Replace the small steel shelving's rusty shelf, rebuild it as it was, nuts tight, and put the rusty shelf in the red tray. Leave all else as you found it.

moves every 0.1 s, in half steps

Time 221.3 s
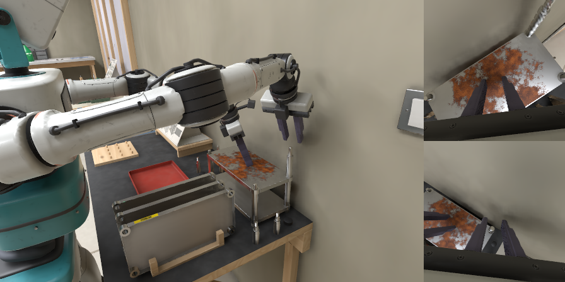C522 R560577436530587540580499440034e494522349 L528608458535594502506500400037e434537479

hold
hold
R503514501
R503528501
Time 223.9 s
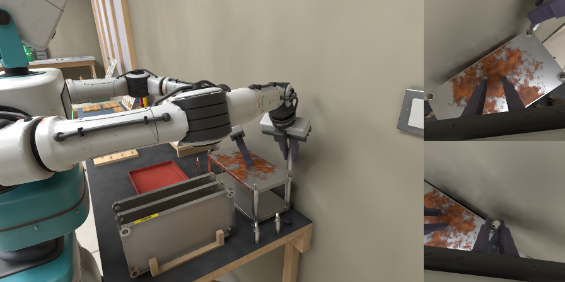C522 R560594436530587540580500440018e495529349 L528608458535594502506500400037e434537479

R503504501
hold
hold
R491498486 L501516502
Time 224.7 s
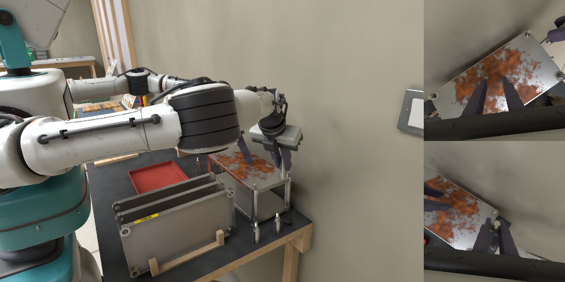C522 R549596423531586540580499439018e496525332 L528605458536593502503501400037e433535480

R435536432 L485474500514528477500
R434538435 L475480501518534471500e448476569
R434540437500500500500 L464482499520534469503
R435542439 L457482497522532470500
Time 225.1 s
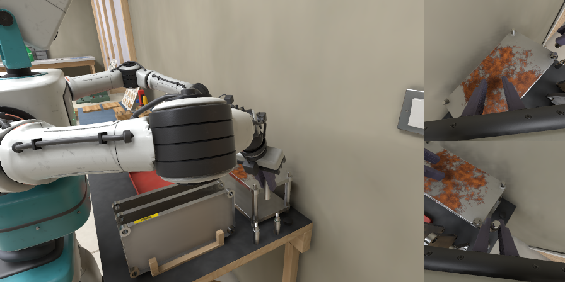C522 R535605409532586541580499439018e494525314 L521600459557582504480518404037e422530494

R433546441e484508442 L456484495525532471500
R435552447 L456488495527530471500
R438558454 L458490494527528471500
R449574464500500500500 L460494492529526472500
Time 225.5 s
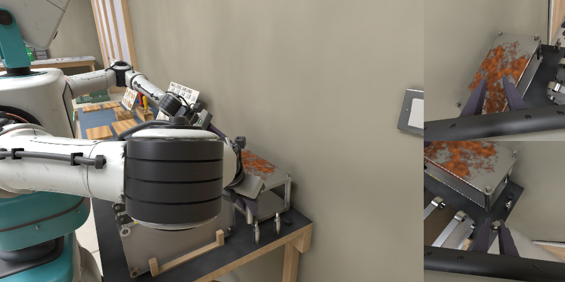C522 R520617398532586541580499439018e490529303 L512597458575566504467543416040e411530505

R463582476 L464496492533524471500
R477576488 L468500491533522471500
R491562497 L470504491533522471500
R497548499 L476506491537520470500e485538507
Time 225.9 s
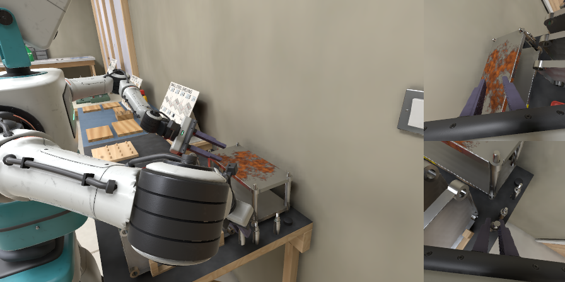C522 R516632396532586541580500439018e490538302 L504597456588547505466570436040e404538509

R500536500 L479508492537516470500
R500524500 L484512488537514470500
R500514500500500500516 L486518490539512471500
L491522490539510471500
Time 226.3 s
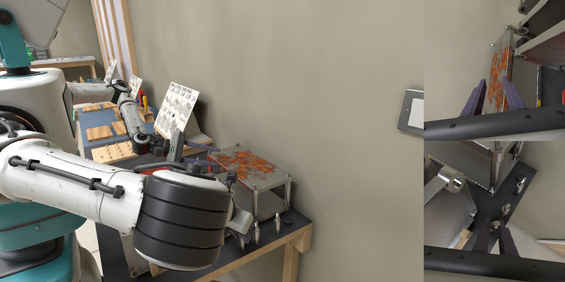C522 R516637396532586541580500440018e490541303 L500600453597524505479591463040e403548509

L495524491539508471500e516550478
R500504500 L500530492539506471500e521552473
L502534493539504469500e513566469
L503538497539502471500e504572467
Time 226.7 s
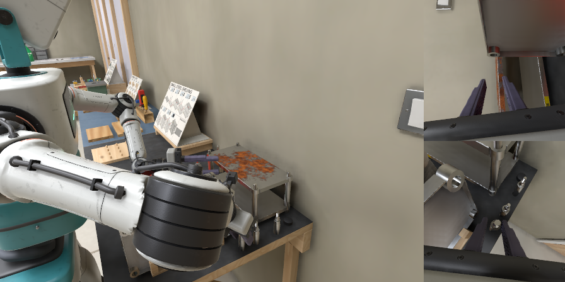C522 R516637396531586541580500440034e490541304 L500608452600500505500600492040e406561503

L504536499534500475500
L504522499519498486500
hold
L500498500502500499500
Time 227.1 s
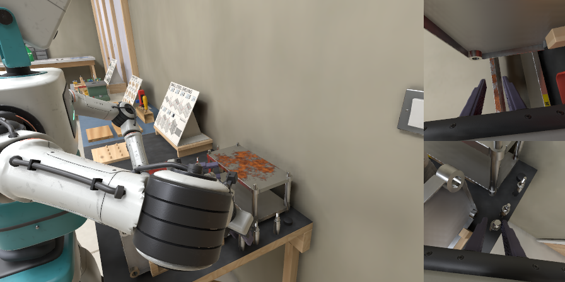C522 R516637396531586541580500440034e491541304 L501611452599490505510599505040e407569498

hold
L501500502
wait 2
R499498498
R497496497
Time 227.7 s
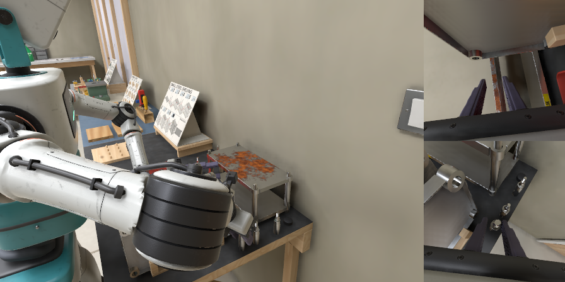C522 R516637396531586541580500440034e490541303 L501611452599490505510599505040e407569498

hold
R497498499
hold
R500500500
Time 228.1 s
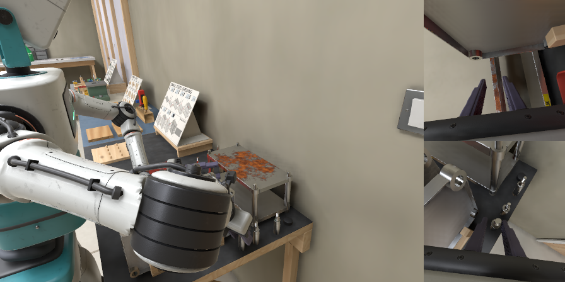C522 R516637395532586541580500440034e490541303 L501611452599490505510599505040e407569498

hold
R500486500e501488502
R500464500e499476496
R500440500e495466485 Le500498500
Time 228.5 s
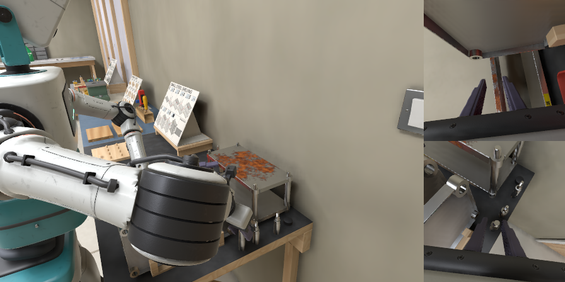C522 R516631395532586541580500439034e490538302 L501611452599490505510599505040e407568498

R500426500e492460481 Le501500502
R500428500e491464486
R500440500500498500518e491470486
R503452501499490496500 L500500500
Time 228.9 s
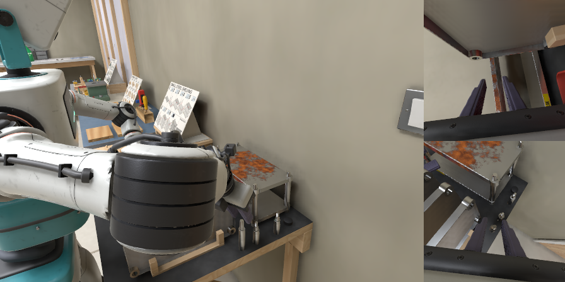C522 R516616395531585542581499441034e488531298 L501611452599490505510599505040e407569499

R508458504498476492536
R510460505497468490500
R516450505498468488540
R519444507498468488537
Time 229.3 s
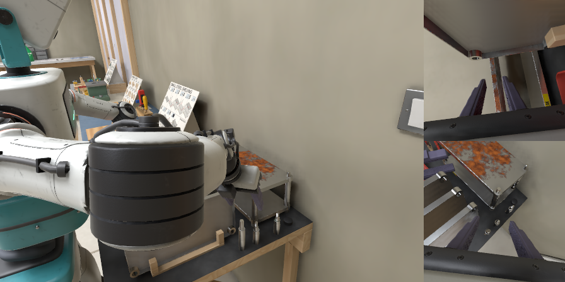C522 R518606396528584547592491461083e486526295 L501611452599490505510599505040e407569498

R523440507497468490533
R526438509497466490500
R526436509498466488518
R524436511498468488500e496478501
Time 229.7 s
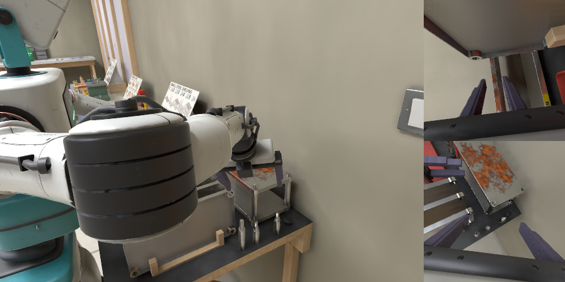C522 R524592398522583552597483485123e484522294 L501611452599490505510599505040e407569498

R524436511498468488505
R524436511496466489500
R524438511496466489500
R523438512498468488500
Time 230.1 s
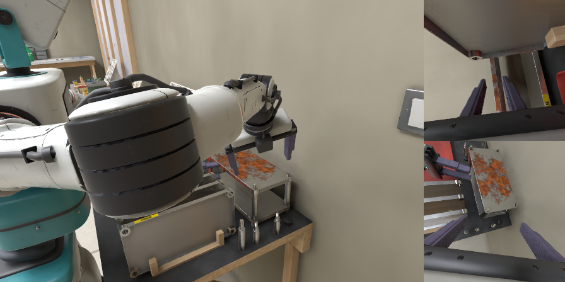C522 R529578401516582555596475511128e485519296 L501611452599490505510599505040e407569498

R521440512498468488500
R521438512496468489500
R521438512496468489500e509482529
R520442511498470488500e506478527
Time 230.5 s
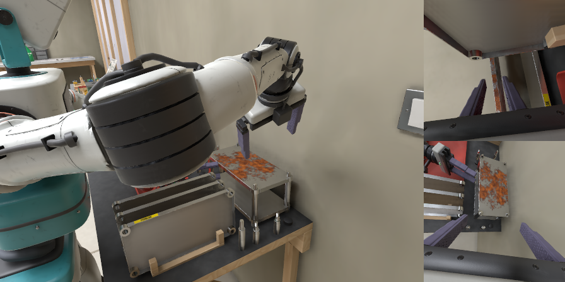C522 R534564403509582556588467534128e487516302 L501611452599490505510599505040e407569498

R519446509499474490500
R514462506500482494500
hold
R502500499499500498500
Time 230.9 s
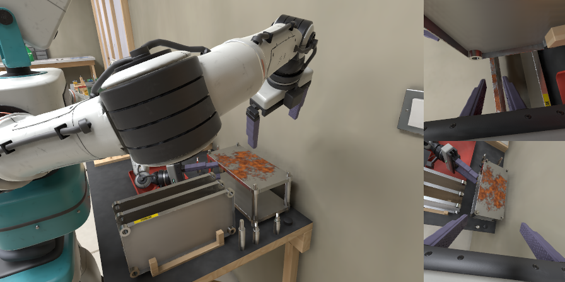C522 R536557404506582557582464544128e488514306 L501611452599490505510599505040e407569498

R500500500
hold
L515498502
L536496501
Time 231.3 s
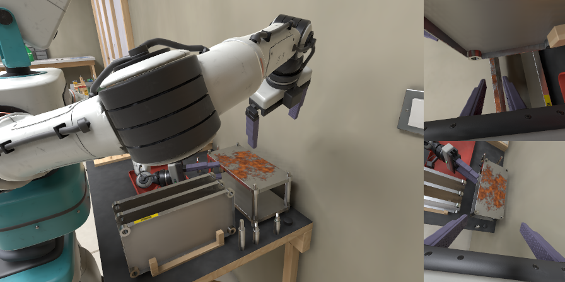C522 R536557404506582556582464544128e488514306 L503611452599490505510599505040e407569498

L555494502
L566494504
L571494505
L571494505499500503500e534490475
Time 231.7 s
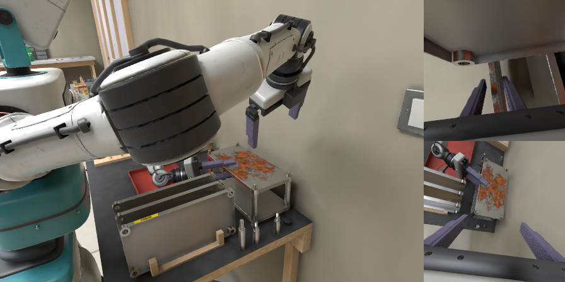C522 R536557404506582556582464544128e488514306 L518610453599490505510599505040e413569494

L564494503e532490475
L553496502e523494480
L532498503e515498487
hold
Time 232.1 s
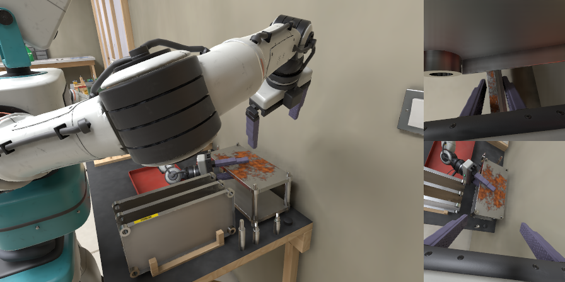C522 R536557404506582556582464544128e488514306 L528609453599490505510599505040e418567489

L501500502
L500500500500500500460
hold
L500502500
hold
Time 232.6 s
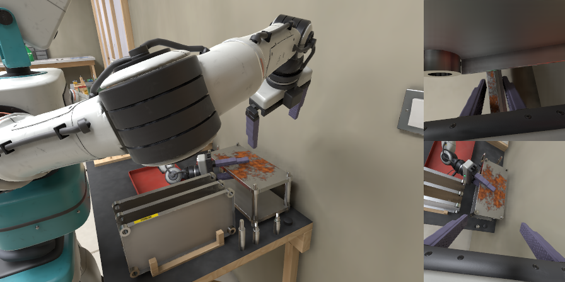C522 R536557404506582556582464544128e488514306 L528609453599490505510599505030e419567489

L500500500
hold
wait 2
L500492500
L500484500
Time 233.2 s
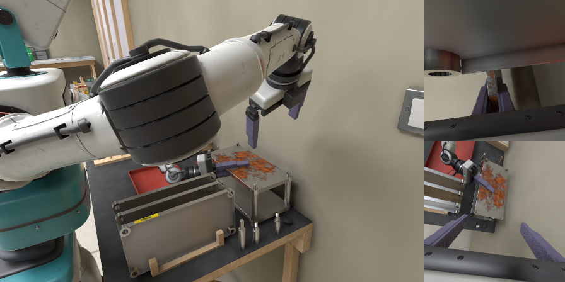C522 R536557404506582556582464544128e488514306 L528609453599490505509599505014e418567489

L502470499
L502458499
L502456499
L501464502
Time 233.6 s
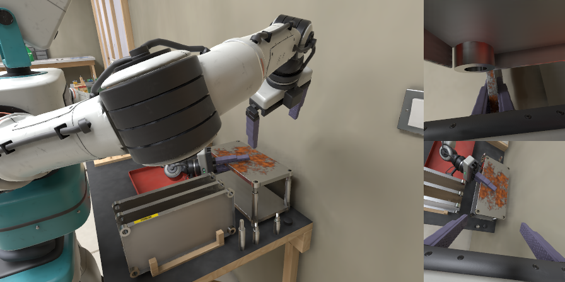C522 R536557404506582556582464544128e488514306 L528602453599491505509600504014e418563492

L500476500
L499488498
hold
hold
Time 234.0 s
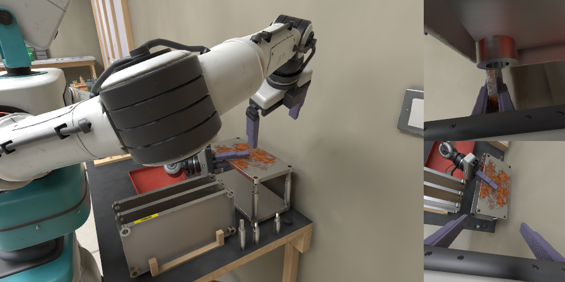C522 R536557404506582556582464544128e488514306 L528599453599491505509599504014e418562493

L481482506495498510500e492470521
L462468512490498522500
L448458516486500528500
L443458520482502531500
